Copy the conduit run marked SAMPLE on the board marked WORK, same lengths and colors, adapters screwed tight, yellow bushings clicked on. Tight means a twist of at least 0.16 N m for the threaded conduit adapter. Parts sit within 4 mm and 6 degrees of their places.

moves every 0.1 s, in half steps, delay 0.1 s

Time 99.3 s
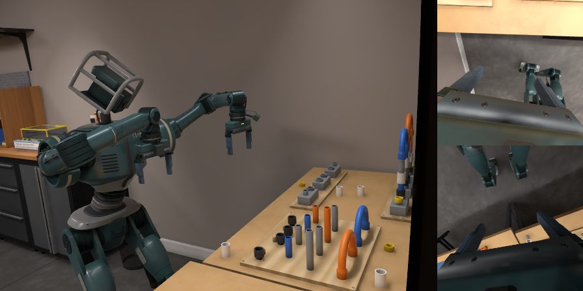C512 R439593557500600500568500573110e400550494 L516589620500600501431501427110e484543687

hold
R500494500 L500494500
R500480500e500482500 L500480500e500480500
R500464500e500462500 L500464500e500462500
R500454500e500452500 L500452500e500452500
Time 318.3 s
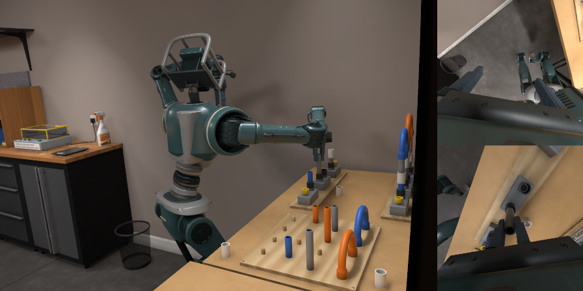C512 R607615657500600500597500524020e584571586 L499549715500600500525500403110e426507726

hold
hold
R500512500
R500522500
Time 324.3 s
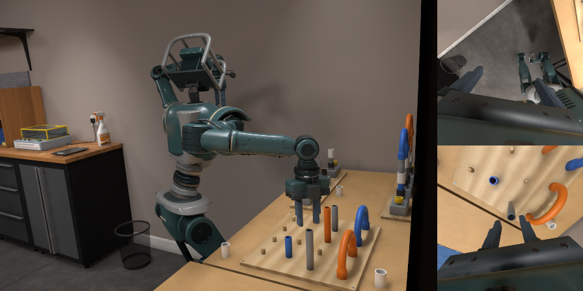C512 R556614490500600500597500524038e482550503 L499549715500600500525500403110e426506726

R504550500
R501550498
R500538500e503518497
R499526502
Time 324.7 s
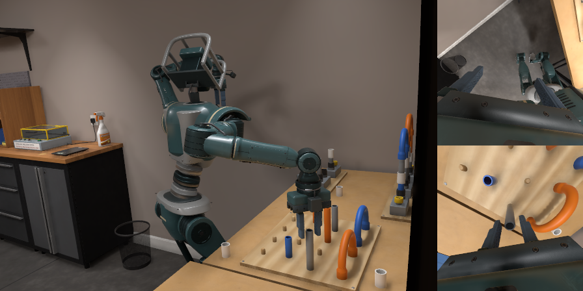C512 R557624490500600500597500524038e484552503 L499549715500600500525500403110e426506726

hold
R500504500
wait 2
R500500500502500501462
hold
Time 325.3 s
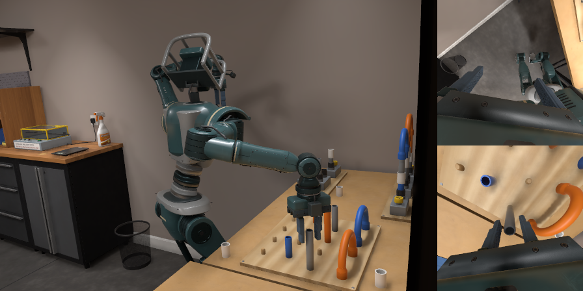C512 R557627490500600500597500524038e484554502 L499549715500600500525500403110e426506726

hold
hold
hold
hold
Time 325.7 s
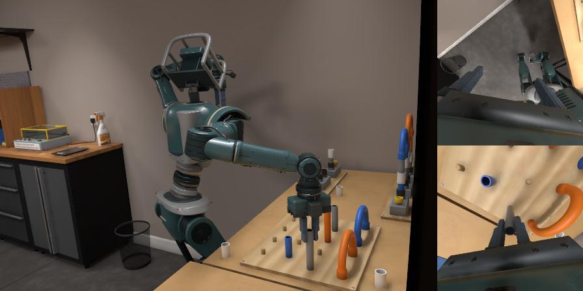C512 R557627490500600501597500524021e485554502 L499549715500600500525500403110e426506726

R500494500
R500472500
R504446501
R523430518499500502500
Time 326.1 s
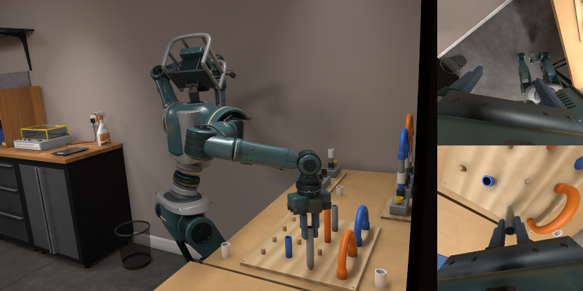C512 R557623490500600501597500524020e484553502 L499549715500600500525500403110e426506726

R548428536e533486492
R568442552
R579458561
R582466566
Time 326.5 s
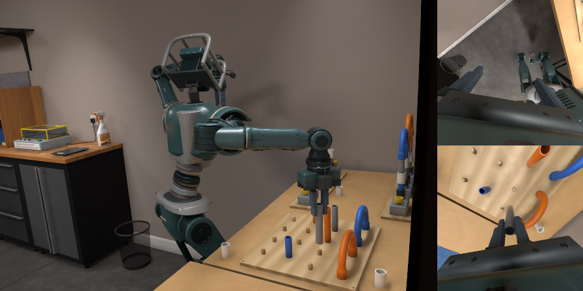C512 R568609499499600500597501524020e491550501 L499549715500600500525500403110e426506726

R583468569e583502491
R579468572e581506495
R579468574e590510501
R576468575e592514506
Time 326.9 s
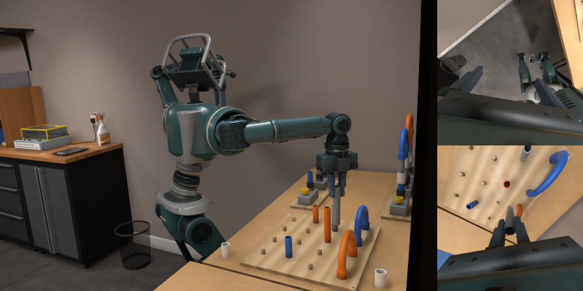C512 R584602513499600500597501524020e509549499 L499549715500600500525500403110e426507726

R573468578
R572470580499500497500
R569474583
R567484588
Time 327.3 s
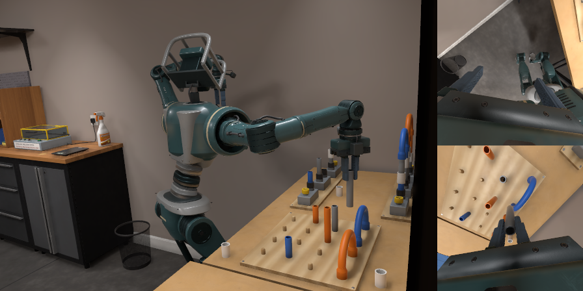C512 R600596530499600500597501524020e528552502 L499549715500600500525500403110e426506726

R563494591
R561502592
R557504595
R552502598
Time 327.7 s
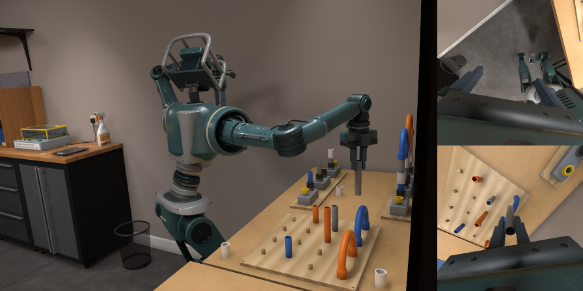C512 R613594549499600500597501524020e548558510 L499549715500600500525500403110e426506726

R547502600
R544502603
R539504605e564514572
R531504607e557508574
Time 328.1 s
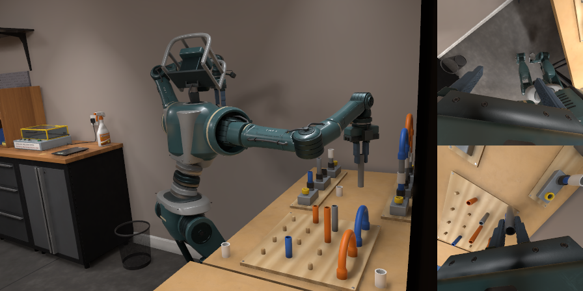C512 R622595571499600500597501524020e565564524 L499549715500600500525500403110e426506726

R526502609e552500576
R520502609e543494572
R516502609e539488575
R508504611e535482576
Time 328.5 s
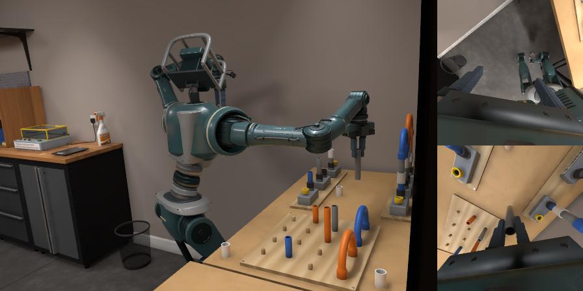C512 R627595593499600500597501524020e577564540 L499549715500600500525500403110e426507726

R504502611e530486578
R500500611e525490580
R493502611e519496583
R487502611
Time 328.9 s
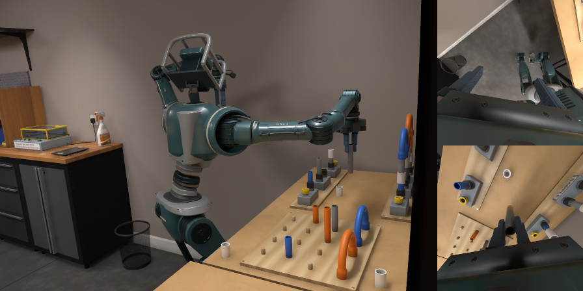C512 R628596617499600500597501524020e583561557 L499549715500600500525500403110e426507726

R483502609
R479502608503500499500
R473504608
R469504606
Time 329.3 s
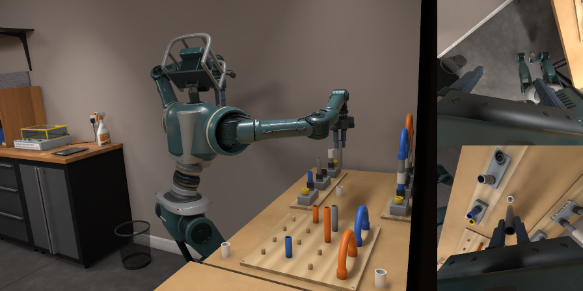C512 R624596640499600500597501524020e585560575 L499549715500600500525500403110e426507726

R466504603
R467510595
R470516578
R478522551
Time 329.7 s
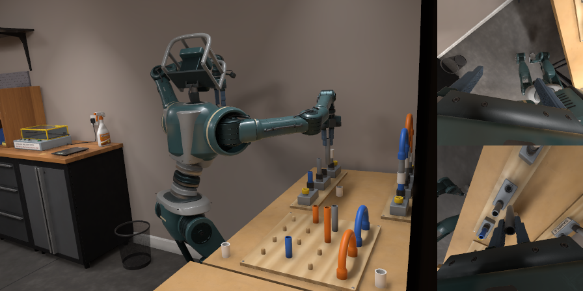C512 R617598661499600500597501524020e584560593 L499549715500600500525500403110e426507726

R489522528
R496514509
R499506502
R500502500
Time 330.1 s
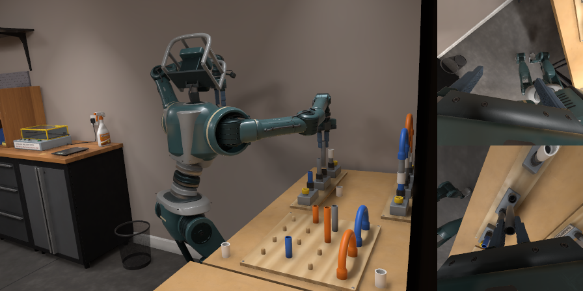C512 R614602666499600501597501524020e582561599 L499549715500600500525500403110e426507726

R500502500
hold
hold
hold
R503508514
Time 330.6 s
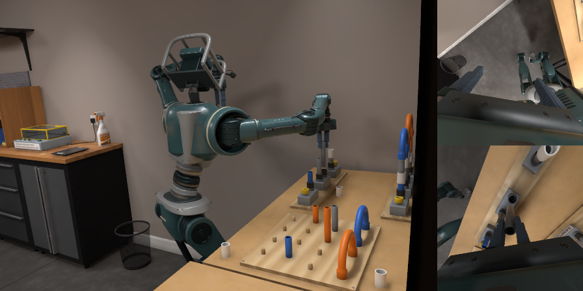C512 R614602666499600501597501524020e582561599 L499549715500600500525500403110e426507726

R506516528
R505518532498500499500
R503514525
R502510516
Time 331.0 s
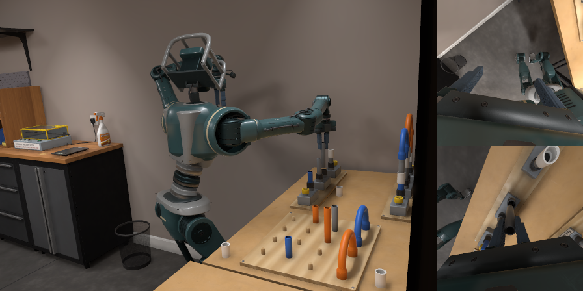C512 R615605670499600500597501524020e580561605 L499549716500600500525500403110e426507726

R503510508
R501516503
R500520500
R500514500
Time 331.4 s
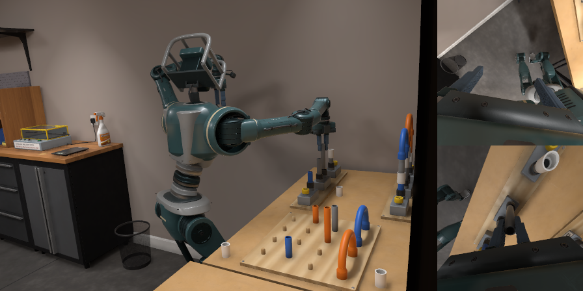C512 R615607673499600500597501524020e579562608 L499549715500600500525500403110e426507726

hold
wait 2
R503512499
R500510500
hold
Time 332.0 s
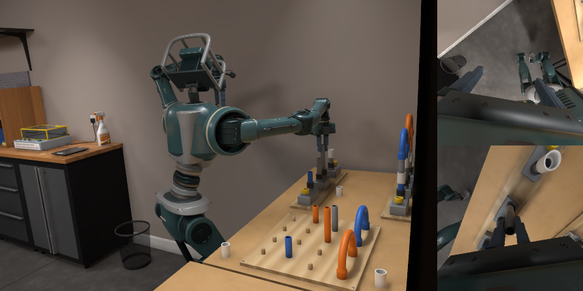C512 R615608673499600500597501524020e579562608 L499549715500600500525500403110e426507726

hold
R502508501
hold
R501508503
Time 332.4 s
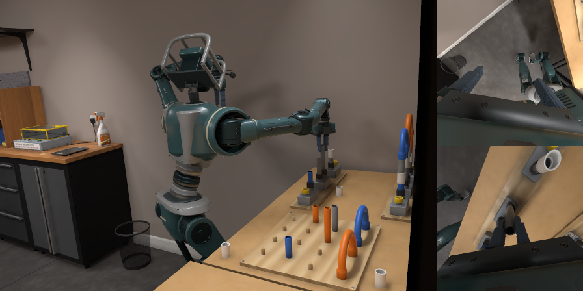C512 R615608673499600500597501524020e579562608 L499549715500600500525500403110e426507726

R504508501
R504508500
R503508499
R501508498
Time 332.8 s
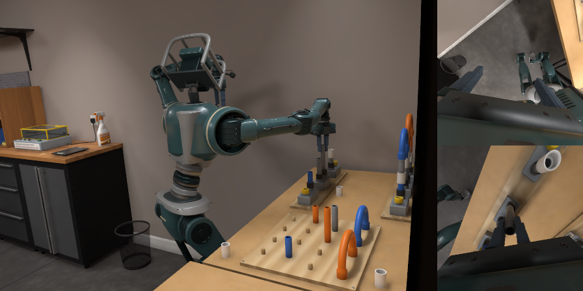C512 R616608673499600500597501524020e578562608 L499549715500600500525500403110e426507726

R501508496
R501508496
R499508497
hold
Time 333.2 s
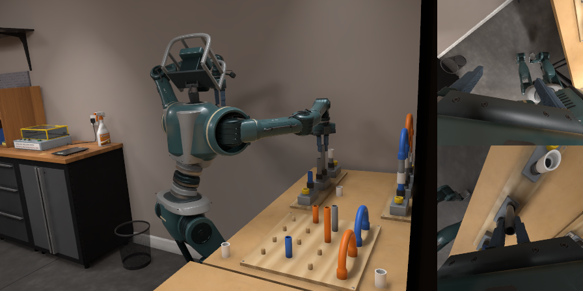C512 R615608673499600501597500524020e579562607 L499549715500600500525500403110e426507726

R496508499
R498510499
R497508501
R497510503
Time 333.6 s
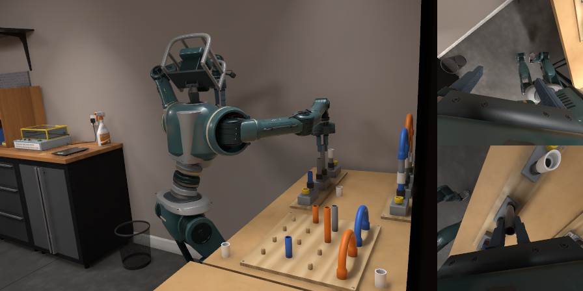C512 R615608673500600501597500524020e579563607 L499549715500600500525500403110e426507726

R499508504
R500508504
hold
R500508504
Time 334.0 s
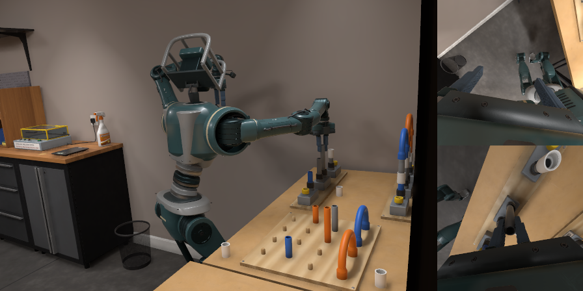C512 R615608673500600499597500524020e579562608 L499549715500600500525500403110e426507726

R502508505
hold
R505508504
R506508502
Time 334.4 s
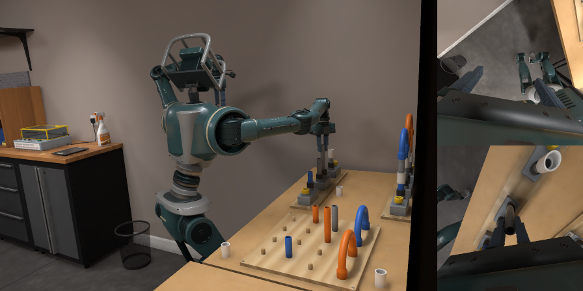C512 R615608673499600499597501524020e578562609 L499549715500600500525500403110e426507726

R504508500
R504508495
R503508493
R503508493
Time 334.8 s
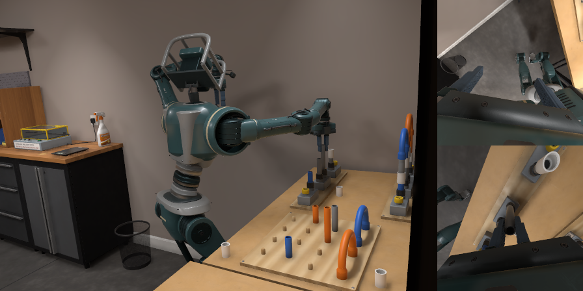C512 R616608673499600501597501524020e578562609 L499549715500600500525500403110e426507726

R503508493
R501508492
R499508491
R499510491
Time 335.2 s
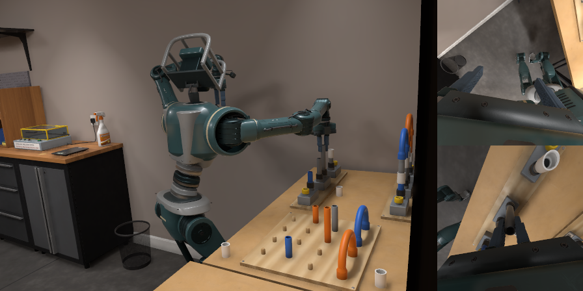C512 R616608672500600501597500524020e579562607 L499549715500600500525500403110e426507726

R498504499
R497502501500500500500
R499504502
R500508500503500499500
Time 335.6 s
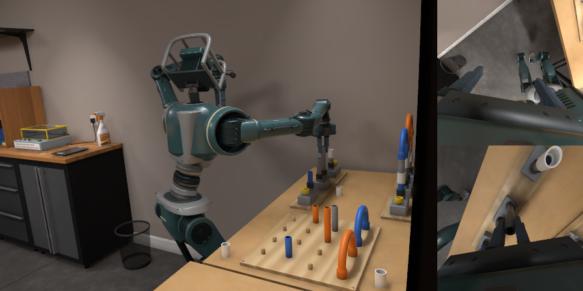C512 R616609672500600501597500524020e579563606 L499549715500600500525500403110e426507726

R500508500
R500508500
R501508503501500498500
R501508503
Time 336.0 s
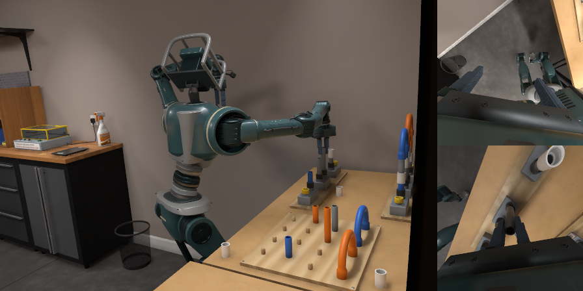C512 R616611672501600502597499524020e580564605 L499549715500600500525500403110e426507726

R501508503
R502510501
R502510501
R500508500
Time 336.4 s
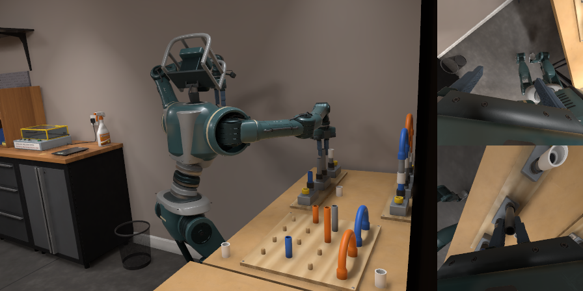C512 R616612672501600501597499524020e580565605 L499549715500600500525500403110e426507726

R500510500500500500500
R502512501497500501500
hold
R501512498
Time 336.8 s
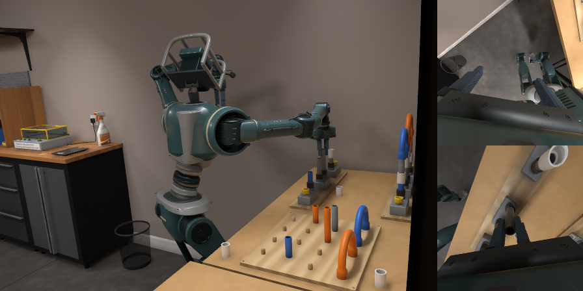C512 R616612672501600501597499524020e579565606 L499549715500600500525500403110e426507726

hold
hold
R501510498497500501500
R502502501500500500500
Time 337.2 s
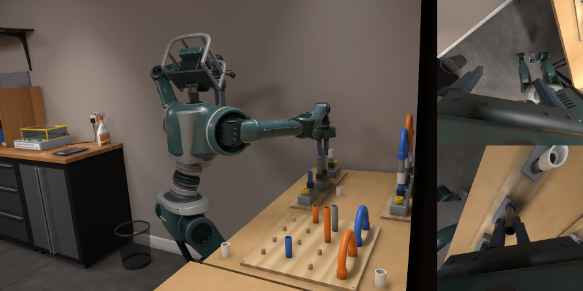C512 R616612672501600501597499524020e579565606 L499549715500600500525500403110e426507726

hold
hold
hold
hold
R500502500500500500525
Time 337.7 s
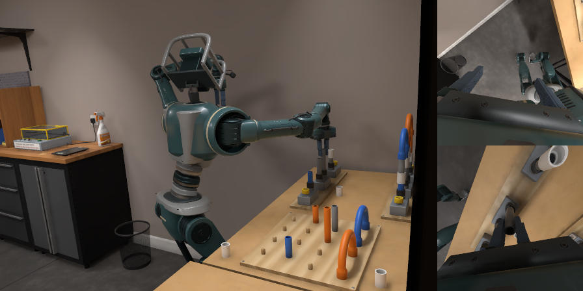C512 R616612672500600501597499524020e579565606 L499549715500600500525500403110e426507726

hold
hold
hold
hold
